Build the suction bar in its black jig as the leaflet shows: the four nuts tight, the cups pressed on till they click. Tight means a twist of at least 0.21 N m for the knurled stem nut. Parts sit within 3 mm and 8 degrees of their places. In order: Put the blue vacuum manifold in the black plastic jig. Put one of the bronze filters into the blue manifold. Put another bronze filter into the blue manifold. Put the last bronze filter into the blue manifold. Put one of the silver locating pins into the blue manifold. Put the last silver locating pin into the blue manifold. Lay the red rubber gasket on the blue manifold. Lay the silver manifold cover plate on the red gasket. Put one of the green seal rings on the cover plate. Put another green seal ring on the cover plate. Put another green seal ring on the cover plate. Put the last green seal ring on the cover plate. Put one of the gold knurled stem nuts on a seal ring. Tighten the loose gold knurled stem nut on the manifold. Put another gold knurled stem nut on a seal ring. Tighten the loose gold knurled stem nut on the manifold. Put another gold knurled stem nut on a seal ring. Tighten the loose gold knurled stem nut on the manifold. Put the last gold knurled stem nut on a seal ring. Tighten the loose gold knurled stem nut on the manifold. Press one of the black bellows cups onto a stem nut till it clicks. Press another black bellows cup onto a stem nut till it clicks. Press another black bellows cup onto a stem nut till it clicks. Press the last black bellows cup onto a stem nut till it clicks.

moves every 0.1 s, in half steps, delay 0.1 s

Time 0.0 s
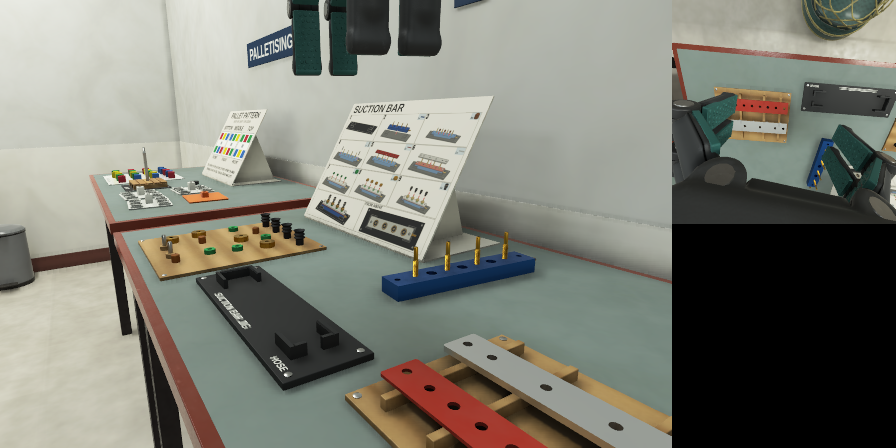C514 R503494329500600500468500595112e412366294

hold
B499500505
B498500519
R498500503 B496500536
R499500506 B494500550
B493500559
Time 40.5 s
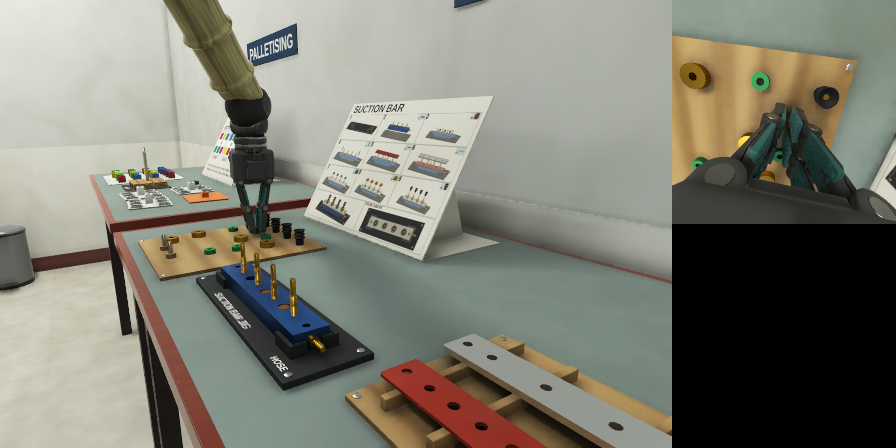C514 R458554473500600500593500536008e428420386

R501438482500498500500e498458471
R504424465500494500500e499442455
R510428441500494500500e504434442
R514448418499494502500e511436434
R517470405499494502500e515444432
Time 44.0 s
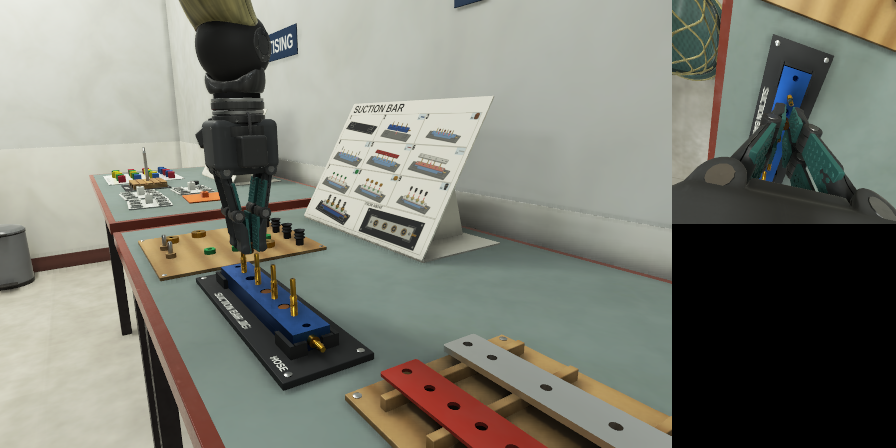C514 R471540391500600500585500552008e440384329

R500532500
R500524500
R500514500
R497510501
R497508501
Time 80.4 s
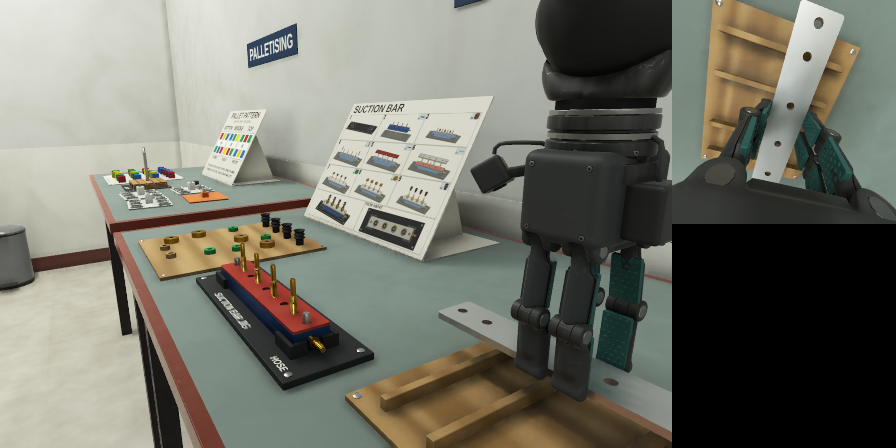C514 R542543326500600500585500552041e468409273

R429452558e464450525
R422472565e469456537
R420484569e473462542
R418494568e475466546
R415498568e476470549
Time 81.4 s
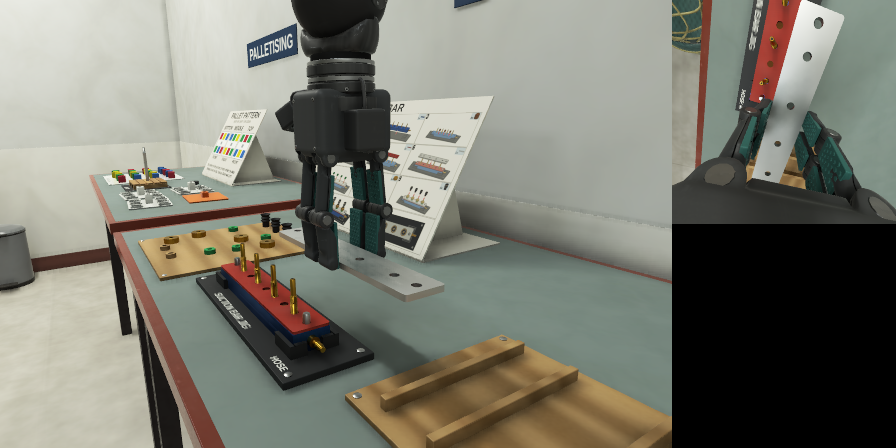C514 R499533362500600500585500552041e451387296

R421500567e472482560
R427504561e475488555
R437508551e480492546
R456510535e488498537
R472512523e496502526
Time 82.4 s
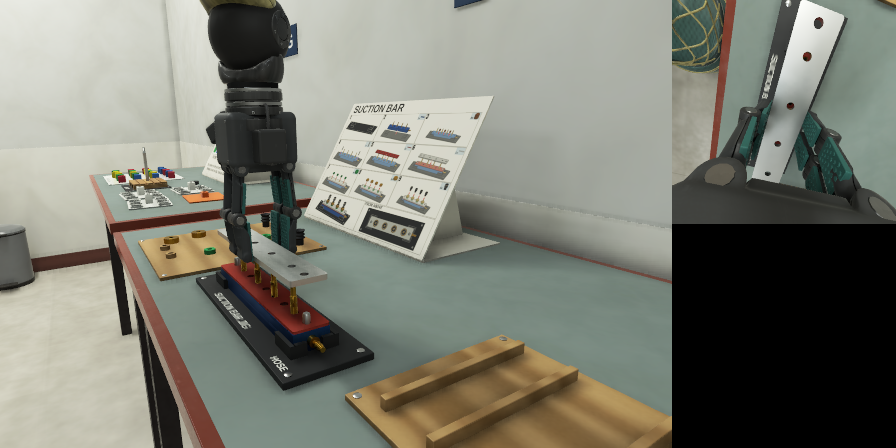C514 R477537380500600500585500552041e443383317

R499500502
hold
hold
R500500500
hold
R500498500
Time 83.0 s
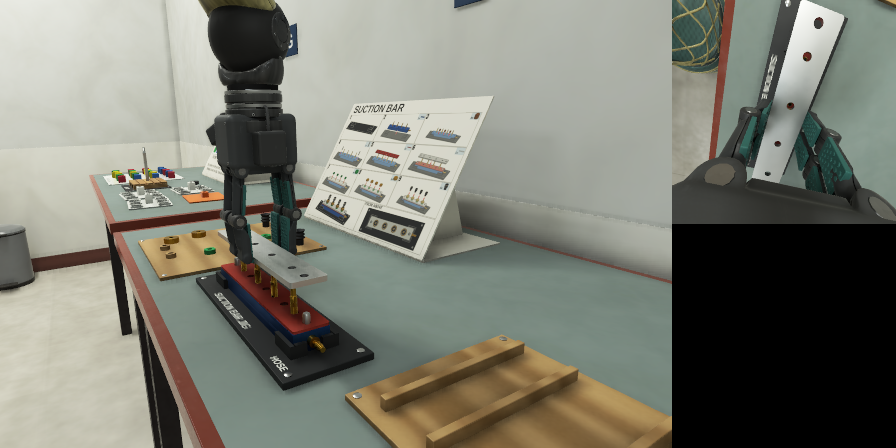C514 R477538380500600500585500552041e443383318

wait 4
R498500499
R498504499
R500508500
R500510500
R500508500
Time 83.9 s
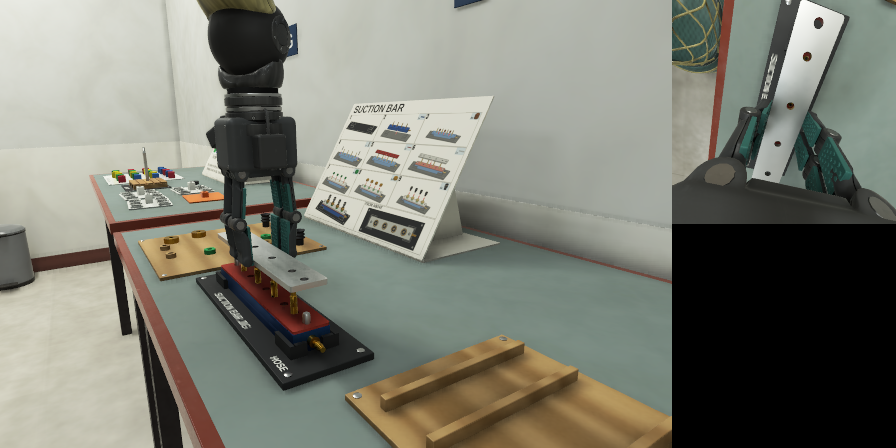C514 R477539380500600500585500552041e444384318

R500508500
R500508500
R497510501
R497510501
R500508500
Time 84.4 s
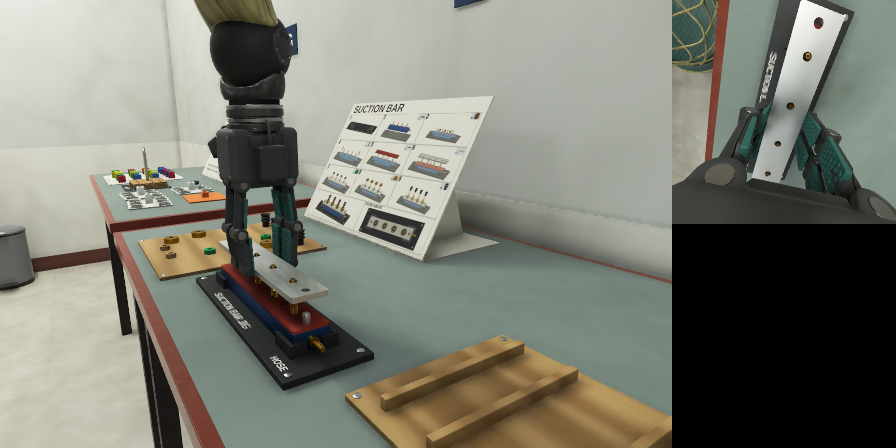C514 R477542380500600500585500552041e445385321

R500508500
R500508500
R500510500
R499510502e506508501
R497508501e506506501
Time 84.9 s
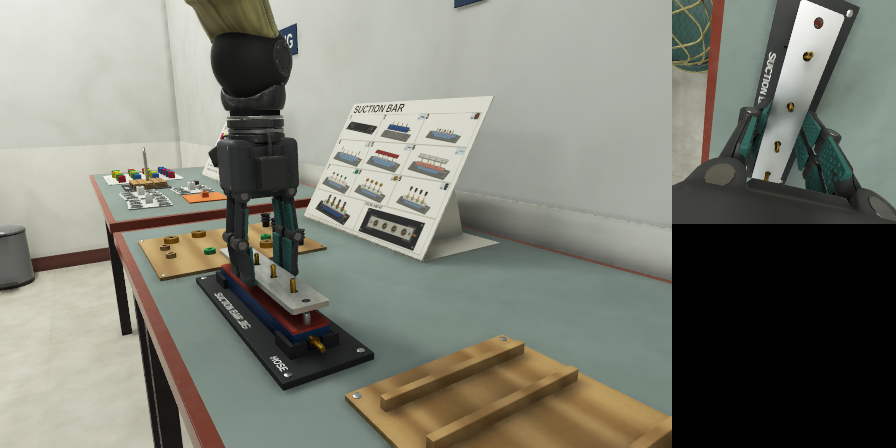C514 R478545380500600500585500552041e446387322

R498508499e504504505
R500508500e503506506
R499510502e503506506
R500508500e504506505
R500506500e502504504
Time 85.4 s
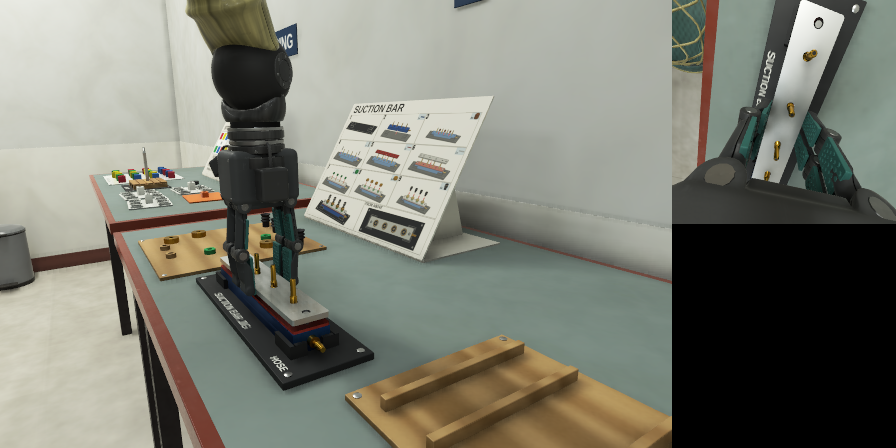C514 R477548380500600500585500552041e447388324

Re502502501
hold
hold
hold
R498500499500500500510
hold
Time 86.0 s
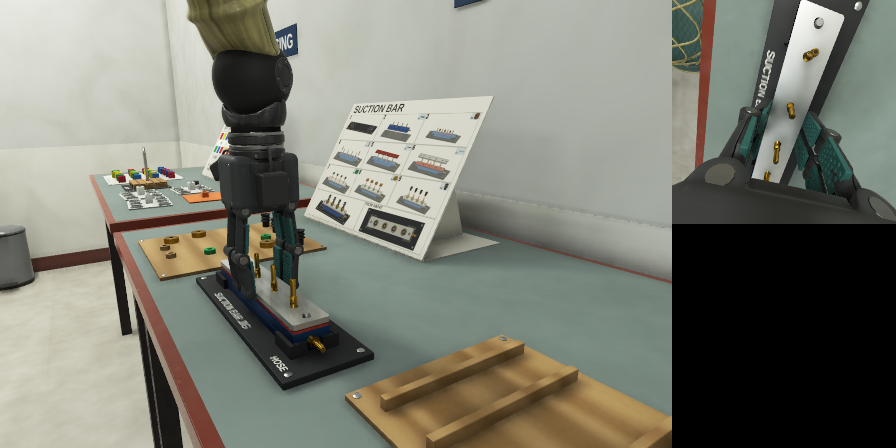C514 R478549380500600500585500552041e447389324

hold
hold
R499490502
R499474502
R495454513
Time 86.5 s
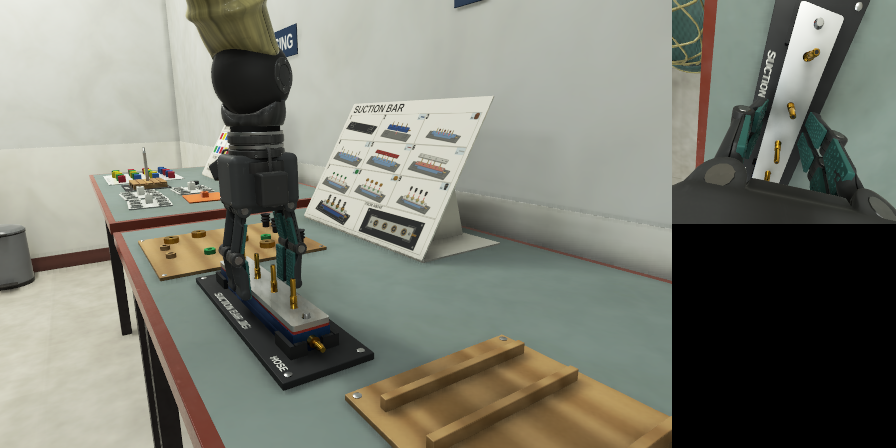C514 R477548380500600500585500552051e447388324

R487440539e473474491
R477448563500500500480e473482514
R471470585e477496542
R466490596e482508562
R465500598e485514568
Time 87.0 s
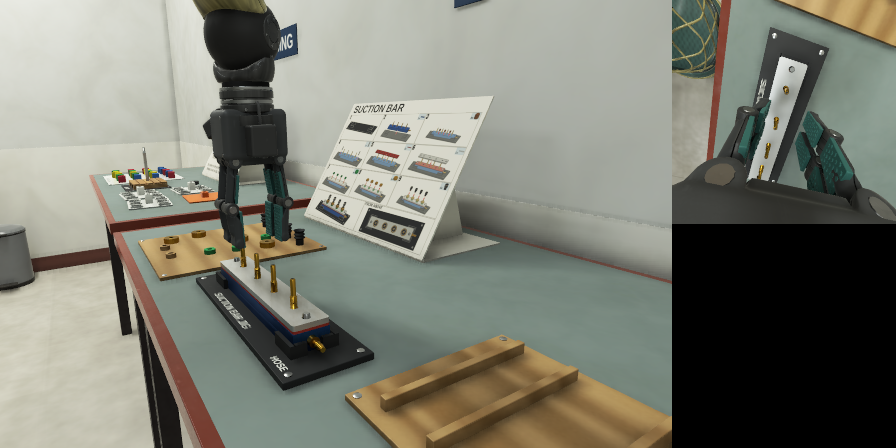C514 R473536393500600500585500552035e440384326

R466500596e484516567
R465500595500500500500e484520567
R465500598e483522564
R465504598e483524564
R466510594e482528566
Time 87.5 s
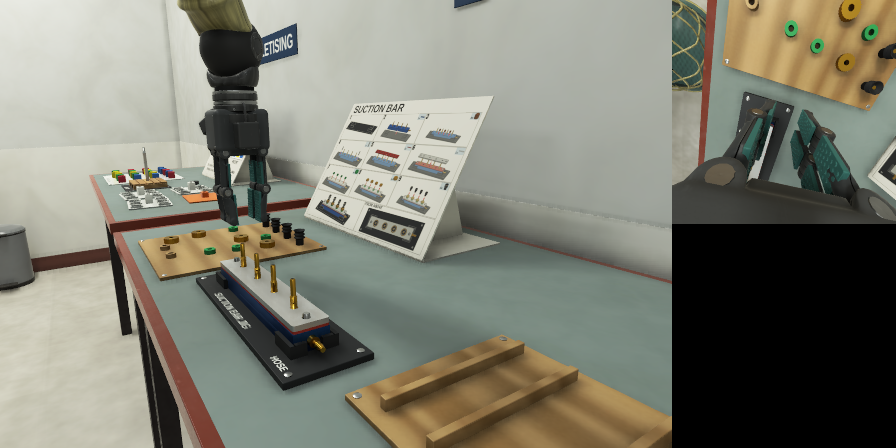C514 R463536423500600499585500552031e434390349

R468520590e485534568
R472532579
R480544558
R487546534
R496538514
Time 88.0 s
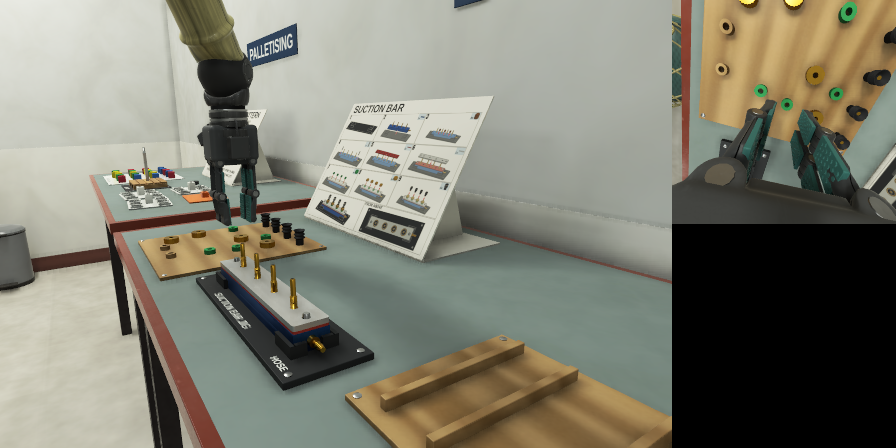C514 R455544443500600499585500552031e431400366

R499526502
R500514500
hold
hold
hold
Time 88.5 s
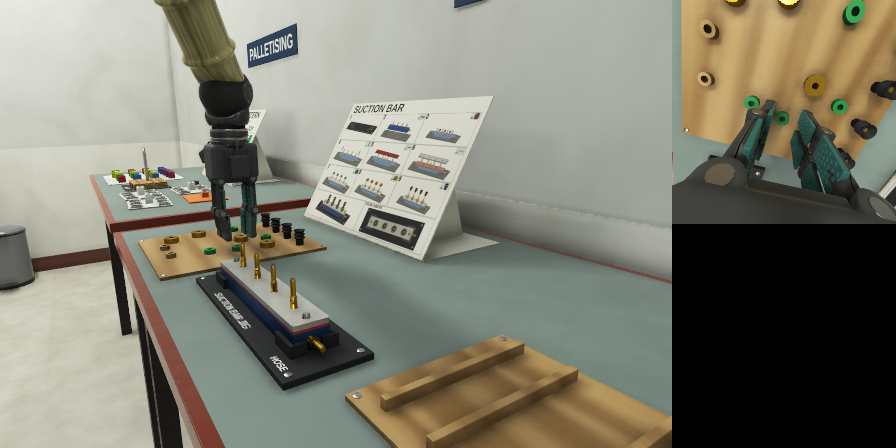C514 R455549445500600500585500552031e432402368

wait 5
R499512497
R498522496
R499524497e511514504
R500520500
R500512500
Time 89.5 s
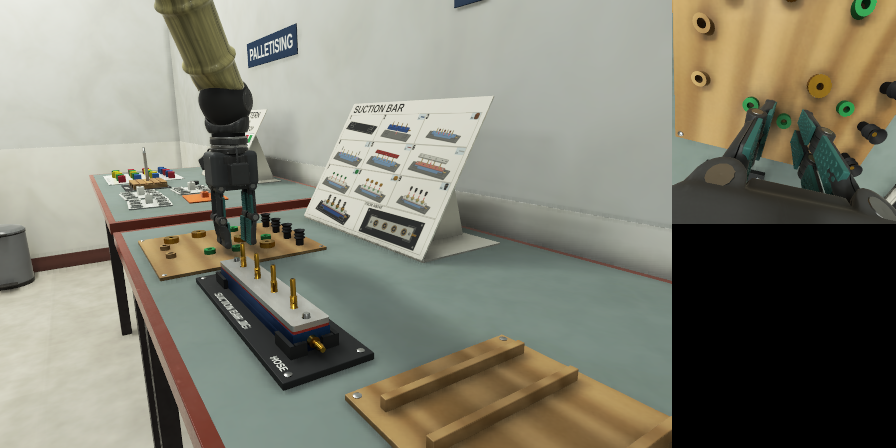C514 R455553444500600500585500552031e433404369

R498506499
hold
R500502500
R500500500500500500468
hold
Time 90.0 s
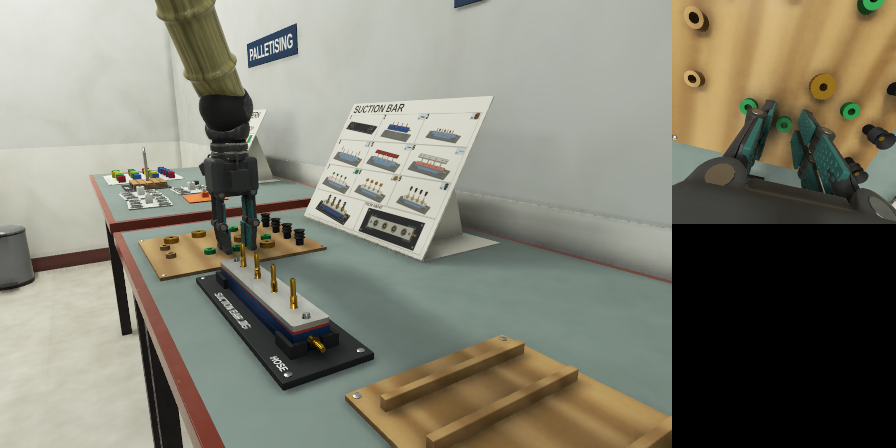C514 R455555444500600500585500552031e433405370

hold
R500500500
hold
hold
hold
R500480500
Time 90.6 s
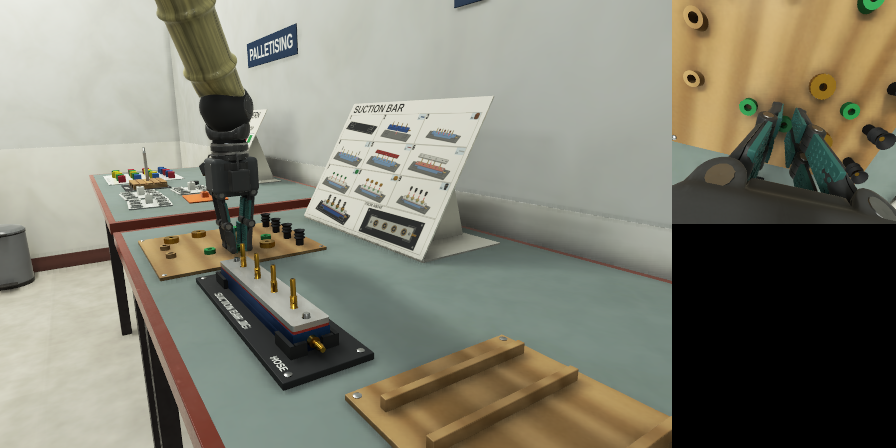C514 R455555444500600500585500552014e433405370

R501456498
R505430484
R513416466e499446439
R525424443e511448423
R533444420
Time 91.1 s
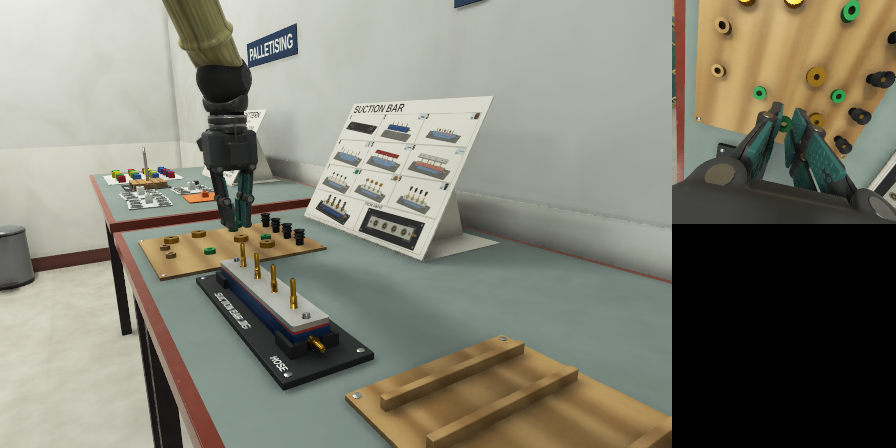C514 R457539439501600500585499552014e432393357

R541466408
R542480402e522470423
R541492399e526478425
R541498399e522482427
R541500399
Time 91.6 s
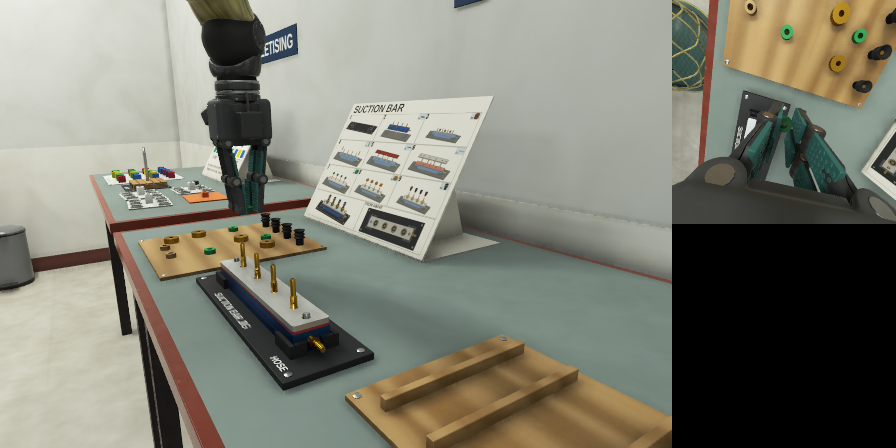C514 R468532412500600501585500552014e438385335

R543498400
R541500399e520488426
R541500399e521492422
R541500399e515494423
R541500403
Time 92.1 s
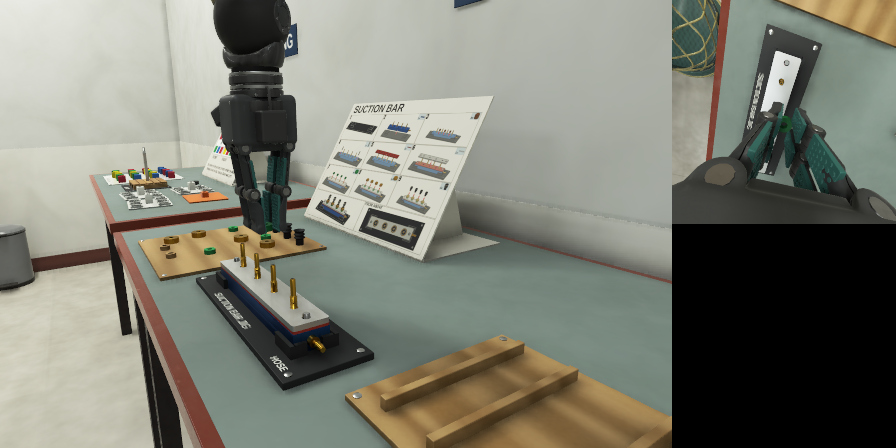C514 R478532387500600501585500552014e442383318

R536504412
R531508423
R524510444e512504460
R516514465e513508478
R506514485500500500500e506506497
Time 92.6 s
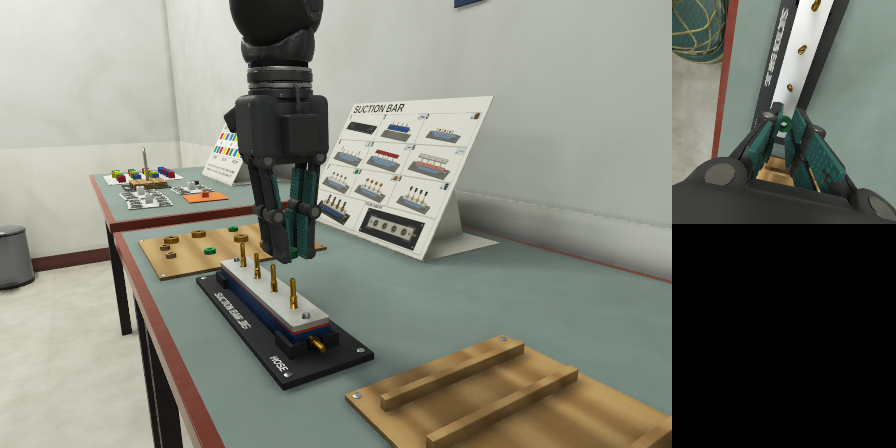C514 R488534363500600501585500552014e447383300

R501510498e504504505
R499506502e503502506
R500504500e501502505
R500504500e501502503
Re502500501
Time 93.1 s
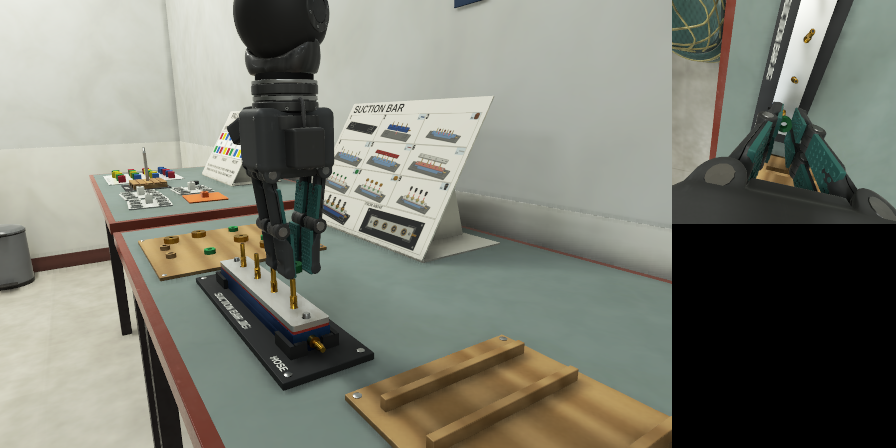C514 R488537362500600501585500552014e447384301

hold
hold
hold
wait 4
R498504499
R498508499
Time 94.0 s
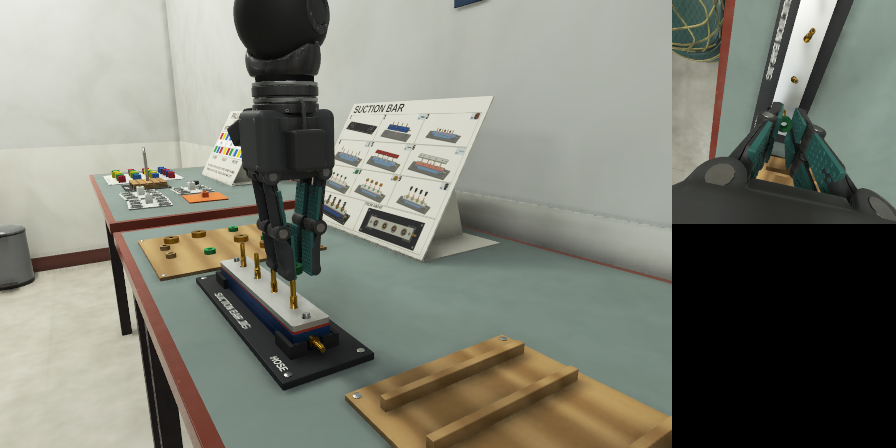C514 R488537362500600501585500552014e447384302

R498514499
R497520501
R499526502
R500526500e514516511
R500524500
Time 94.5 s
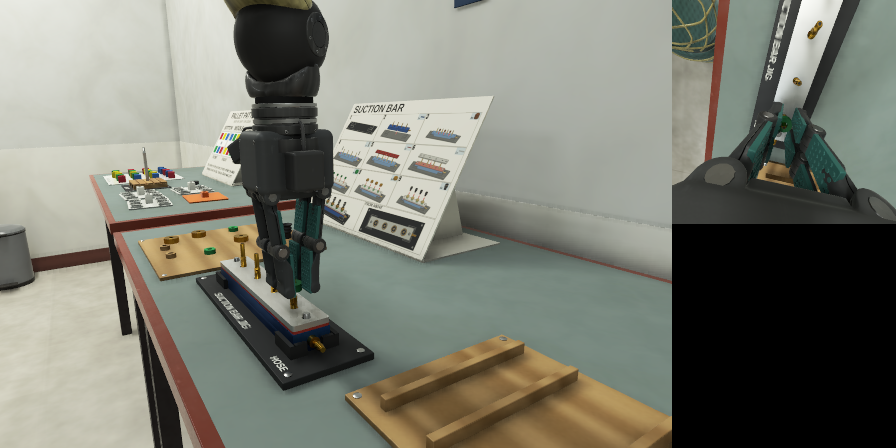C514 R488543362500600500585500552014e449386305

R498520499
R499514502
R499508502
hold
hold
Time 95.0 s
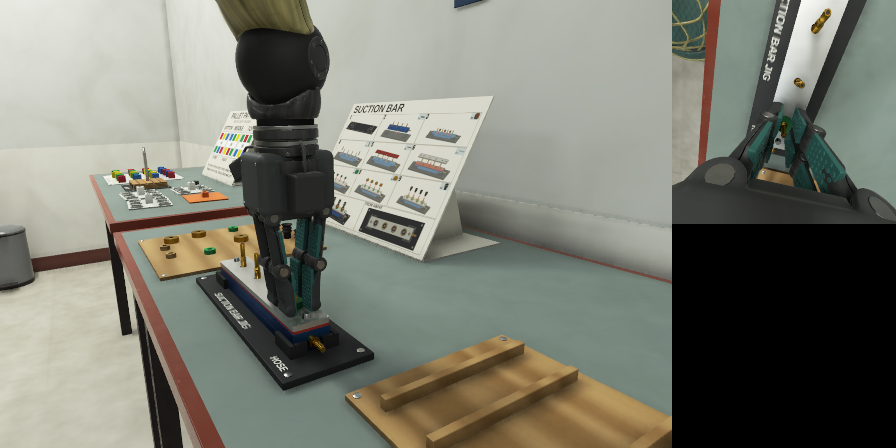C514 R488547362500600500585500552014e452388307

hold
R500500500500500500517
hold
hold
hold
R499488502
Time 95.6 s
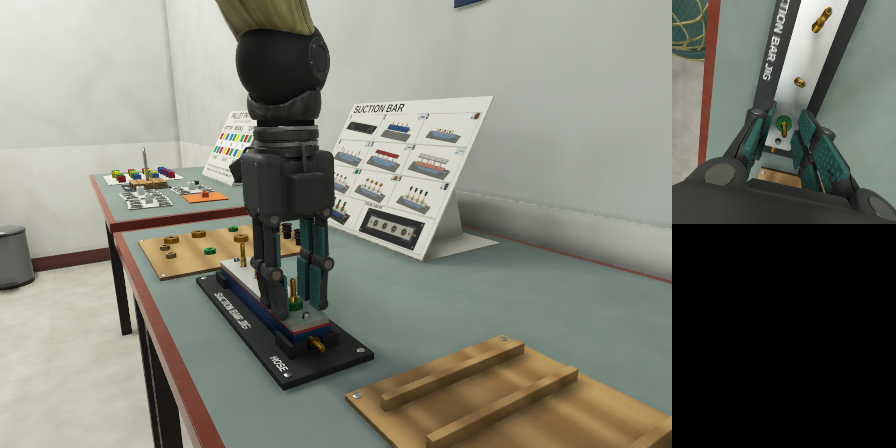C514 R488547362500600501585500552031e452389307

R498470503
R485458521
R468454553e472478516
R456464578e471482541
R449478591e472490563
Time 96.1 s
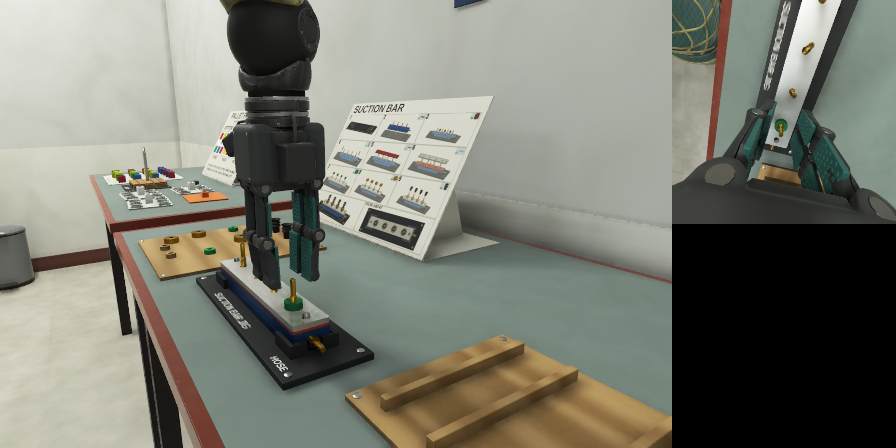C514 R485539368500600501585500552031e447384307

R446492596e476496572
R446498596e478502573
R444500595e476504572
R444500595e476506572
R446500596e475508569
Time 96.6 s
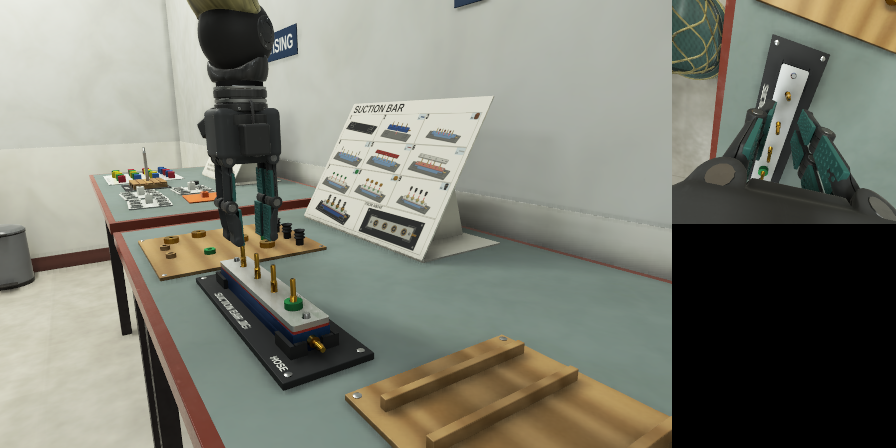C514 R470536394500600500585500552031e439383327

R446500596e474512568
R446500596e472514567
R445500593500500500500e472516567
R446508591e474520568
R448518592e474526571
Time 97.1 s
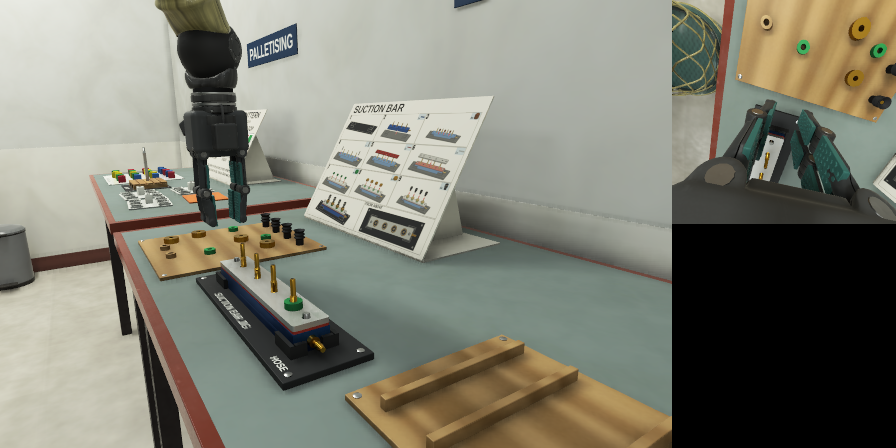C514 R455536420500600499585500552031e431386347

R454530582e480532569
R466544561
R479548536
R491542515
R498528503
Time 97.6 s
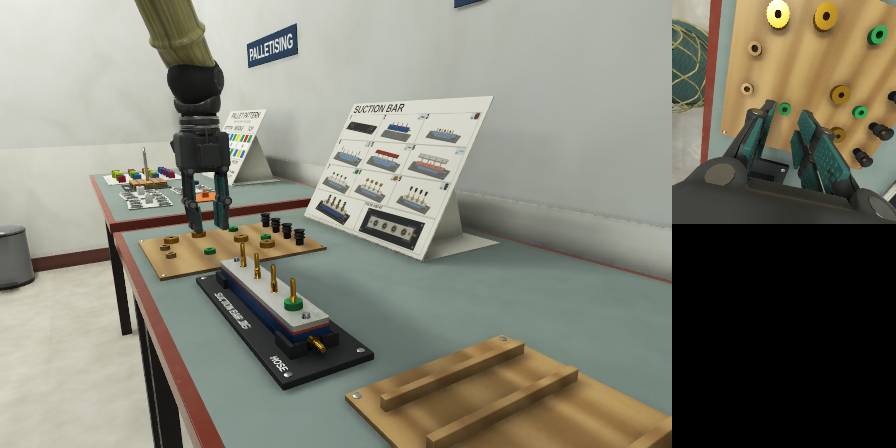C514 R444546440500600499585500552031e426396367

R500514500
R500506500
hold
hold
hold
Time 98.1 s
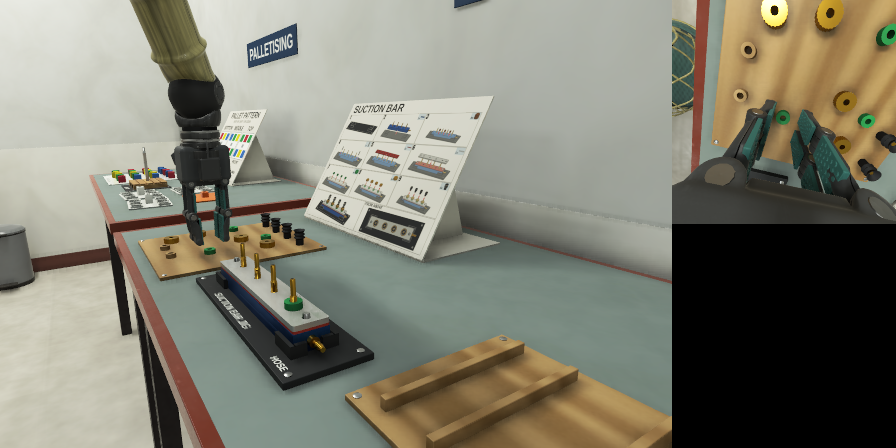C514 R444549440500600500585500552031e426397368

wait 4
R498510499
R498520499
R497522501
R499518502
R500512500
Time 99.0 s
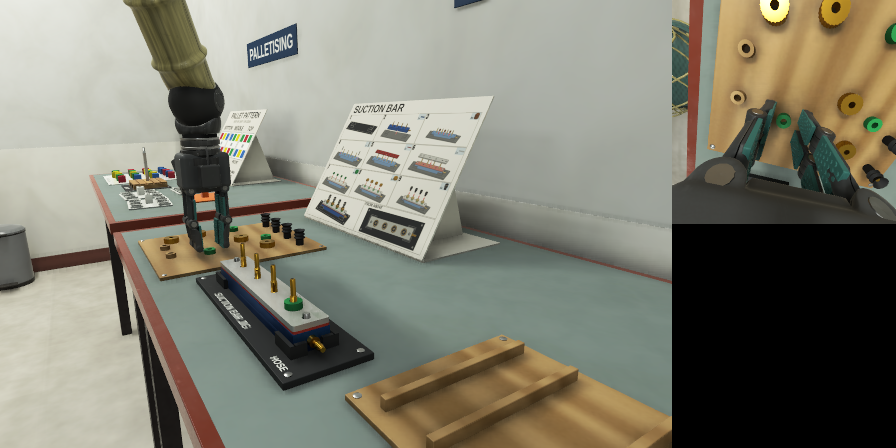C514 R443553440500600500585500552031e426399370

R501508498
Re508504498
hold
hold
R497500501500500500468
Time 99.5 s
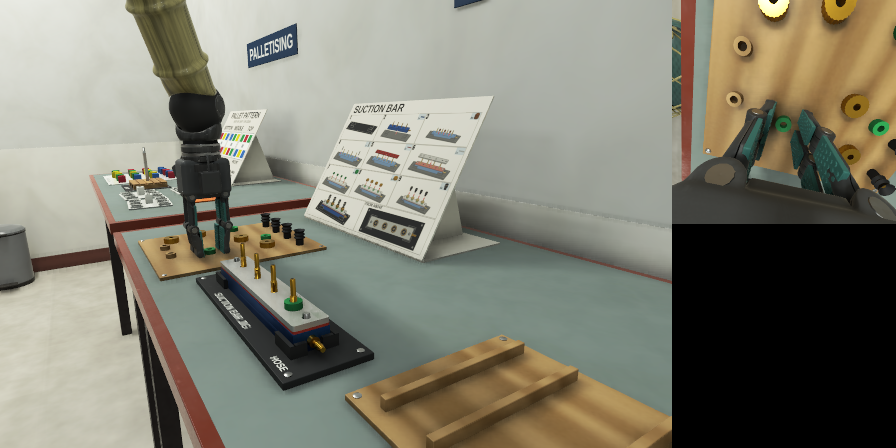C514 R444555440500600500585500552031e427401371

hold
hold
hold
hold
hold
R500480500
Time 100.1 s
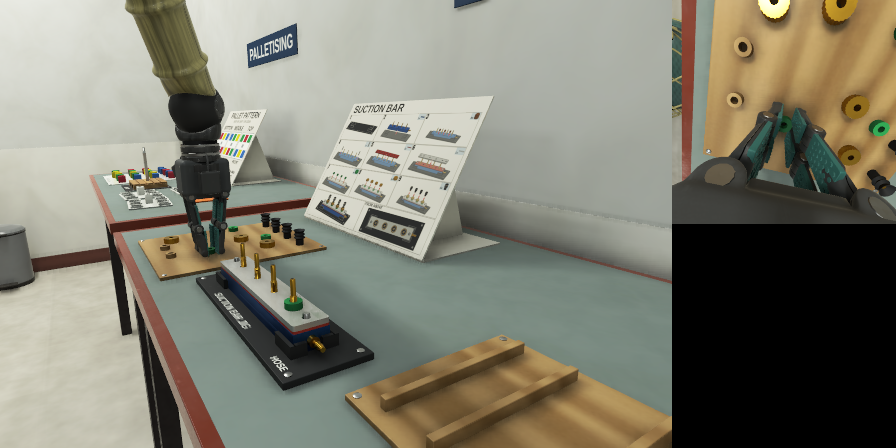C514 R443555440500600500585500552014e427401371

R502456497
R509430485
R518416469e502448434
R532424447e515450420
R543444423e521458417
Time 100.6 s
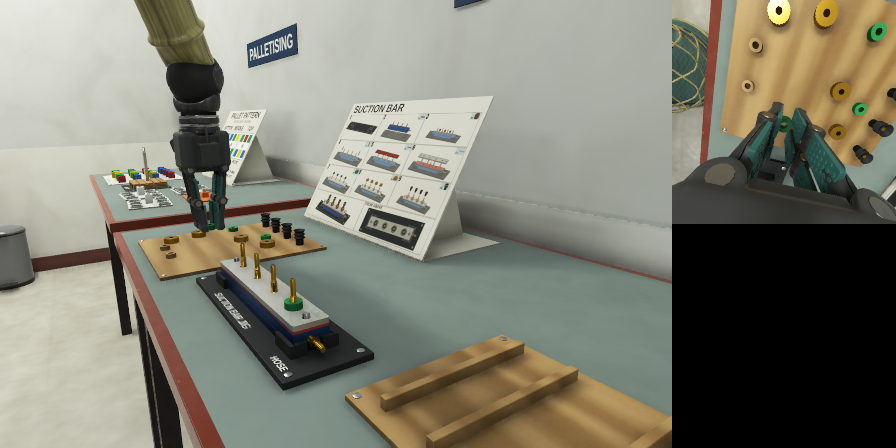C514 R446539435500600500585499552014e427389357

R549466413e526468420
R552482408e528478426
R554494404e528484428
R553498406e527488430
R553500406500500500500e527490430
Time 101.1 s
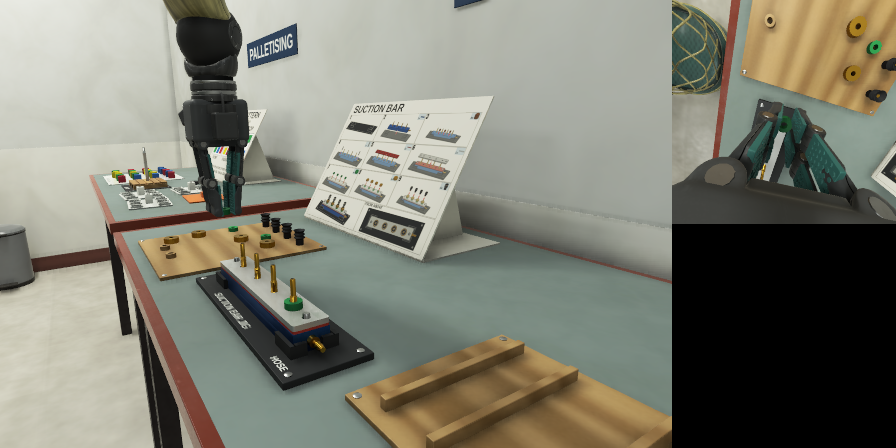C514 R459532413500600500585500552014e433383339

R553500406e526490429
R554500404e523494430
R553502406e523496430
R547504416e521500438
R540506428e518502450
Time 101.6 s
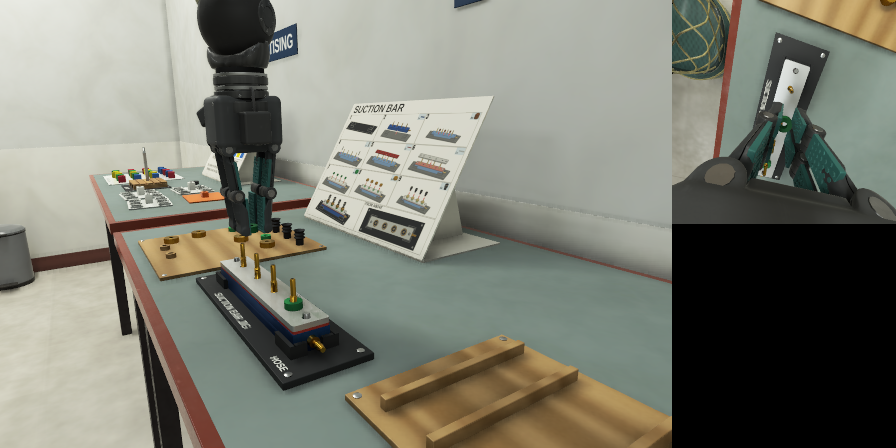C514 R474532386499600501585500552014e441381318

R530512450
R518514469
R509514485
R502510497
R500506500
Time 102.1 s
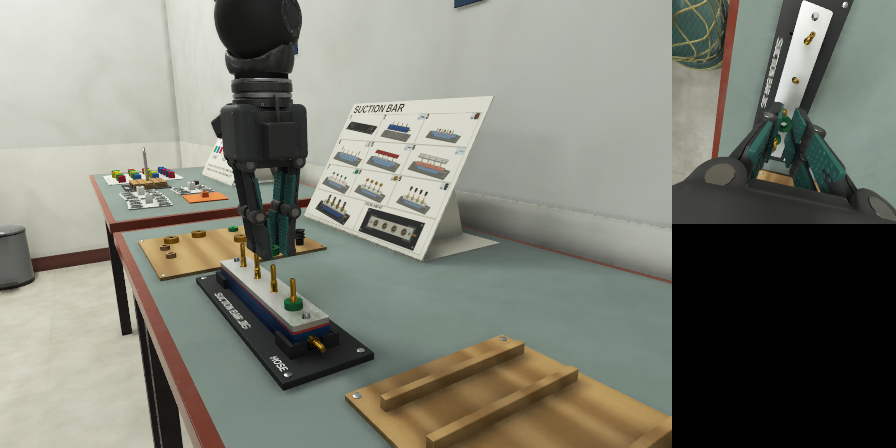C514 R481536374499600501585500552014e445383310

R499504502
R499504502
hold
R500500500
hold
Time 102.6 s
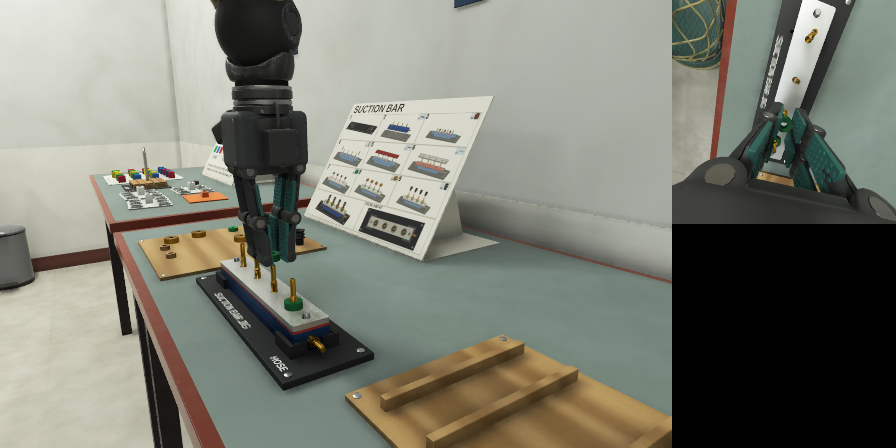C514 R481537374500600500585500552014e445383311

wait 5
R500504500
R502508501
R501514503
R499520502
R500524500
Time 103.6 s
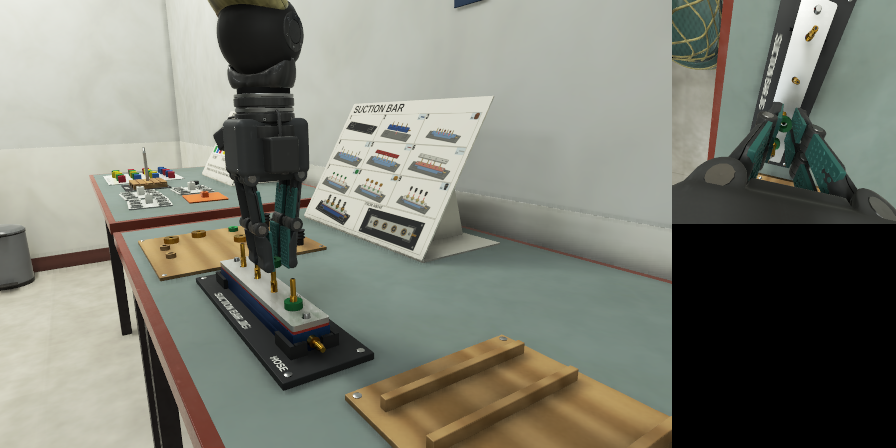C514 R481540374500600501585500552014e446384313

R498526499e514516508
R500524500e514516508
R500520500
R500514500
R497510501
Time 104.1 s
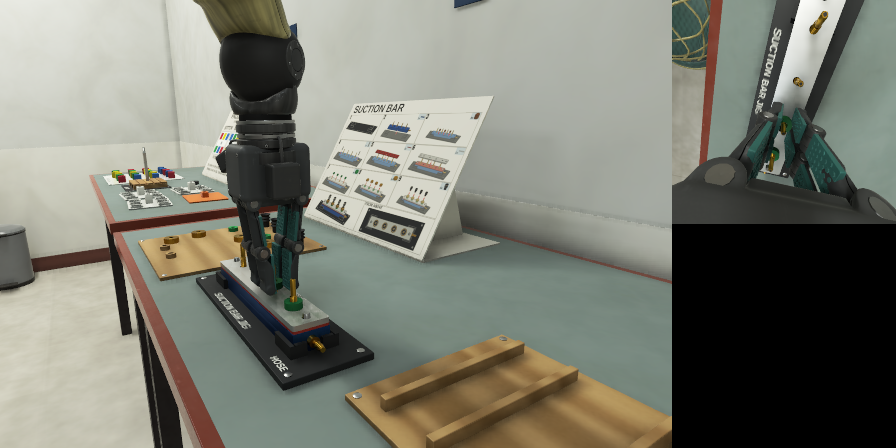C514 R481546374500600500585500552014e449388316

hold
R500500500
hold
hold
R500500500500500500517
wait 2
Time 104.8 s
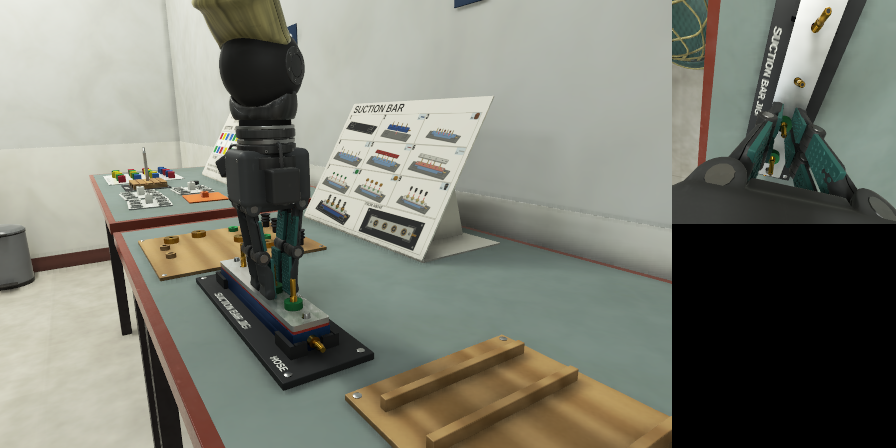C514 R481547374500600500585500552015e449388317

hold
R499496502
R499478502
R496460507
R486450536
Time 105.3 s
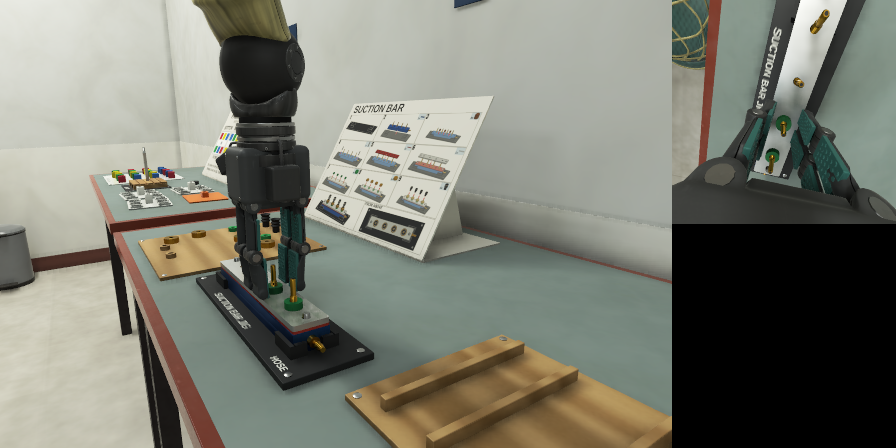C514 R481545374500600501585500552031e448387316

R475448569e475482518
R468464590e478492541
R464482600e479502562
R464492604e482510570
R464496604e483514571
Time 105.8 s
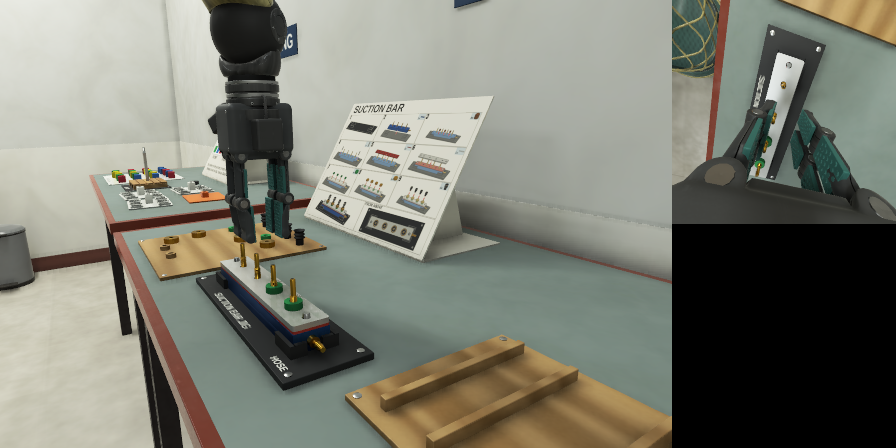C514 R474534396500600500585500552031e440384328

R462500603e483516571
R463502601e483520571
R465500602e482522570
R464500604e481524568
R462500603e479526567
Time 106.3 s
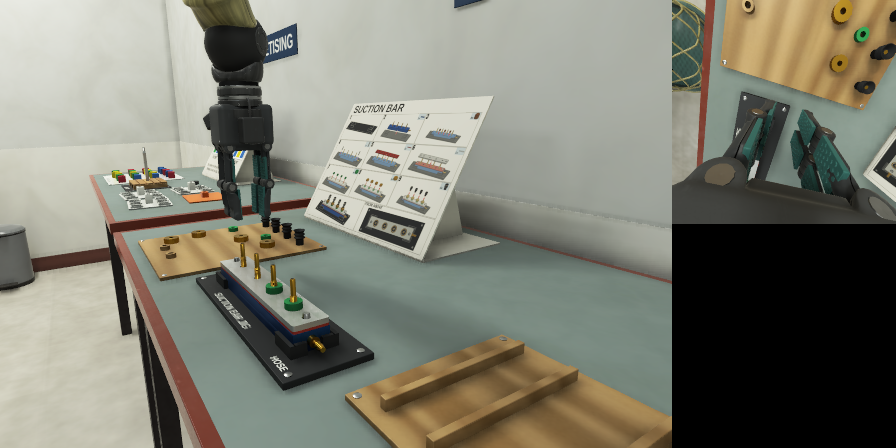C514 R464534424500600500585500552031e435390349

R463500601e479528567
R465500602e477530566
R462500603e476534567
R462502603e475536566
R462504603e476540567
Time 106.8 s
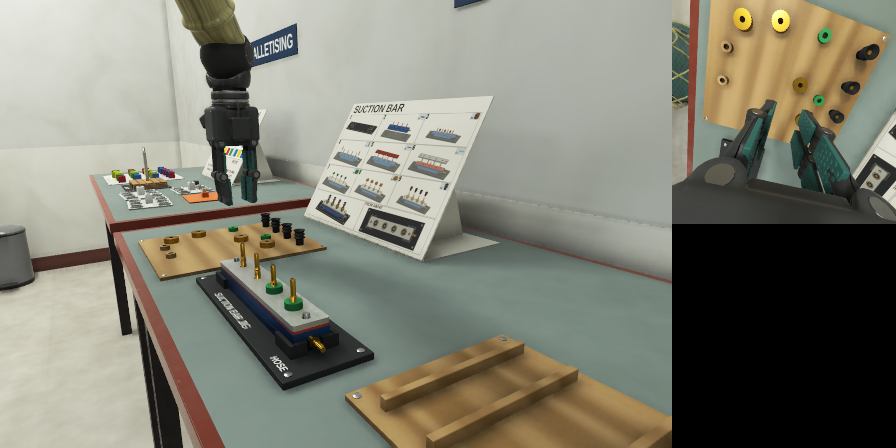C514 R455534450500600500585500552031e430397364

R467516599e476548567
R468530593e479556567
R474546571e487558557
R484556546e494552545
R491550523e499538530
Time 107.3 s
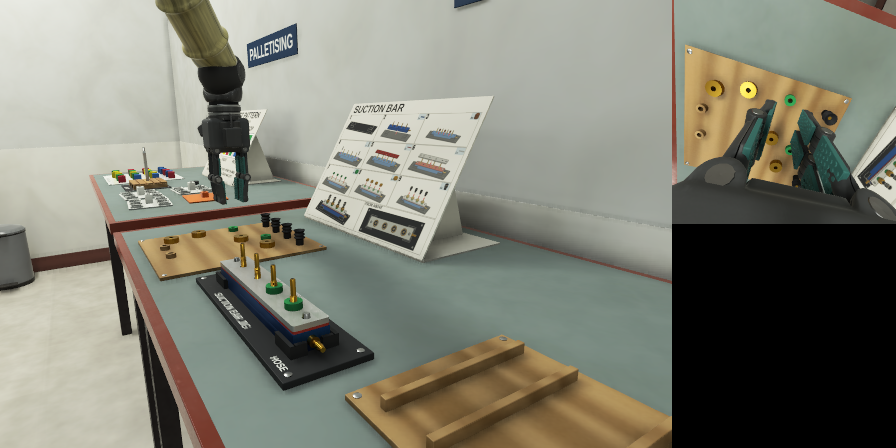C514 R446540476500600500585501552031e424411382

R498538508e502522515
R500522500
R501510498
hold
hold
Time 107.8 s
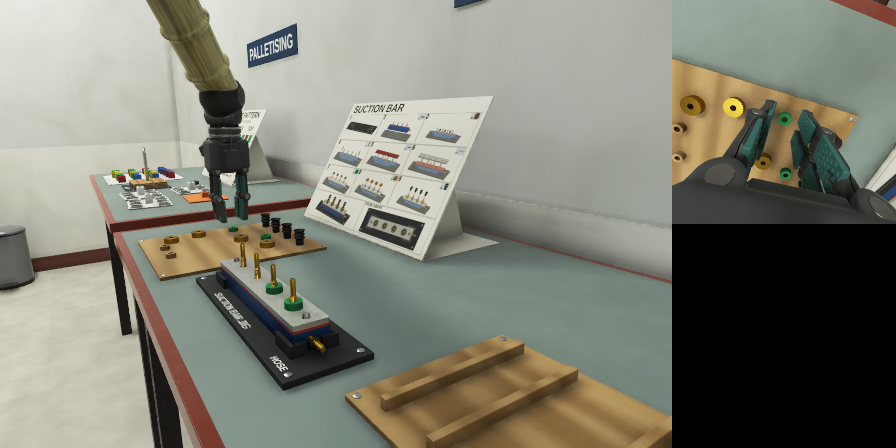C514 R445549479500600500585500552031e424418387

hold
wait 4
R502510501
R503520499
R503522499
R503520499
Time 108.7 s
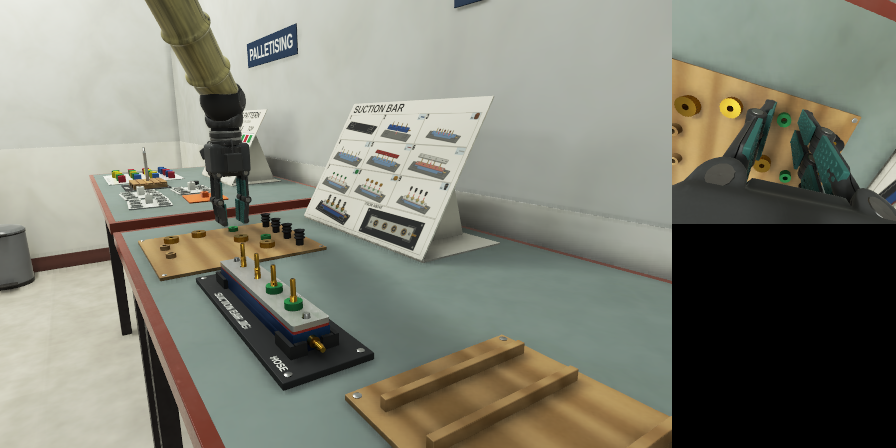C514 R445552479500600500585500552031e424419388

R500512500
R500506500
R500502500
hold
R498500499500500500468
